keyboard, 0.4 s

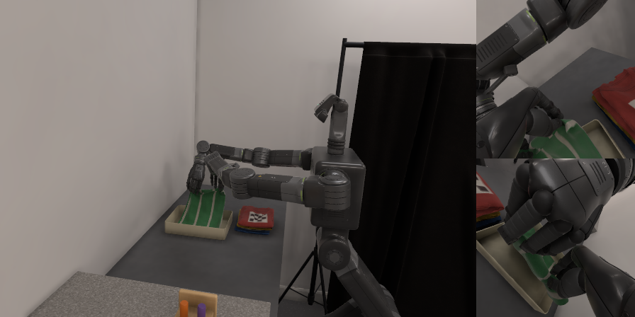R -176 600 1572, -20 98 6, 3 7 -100, 0, tips 16 35 125, 21 51 126, 3 49 126, -13 47 122, -28 49 110. L -54 572 1571, 3 98 18, -13 18 -97, 0, tips 13 -40 124, 22 -49 125, 6 -52 126, -13 -47 122, -28 -49 109. Base. Camera 760, 1 26 97, 100 -6 0

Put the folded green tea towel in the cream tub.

R> d2 f17 w4 e1 L> d1 f17
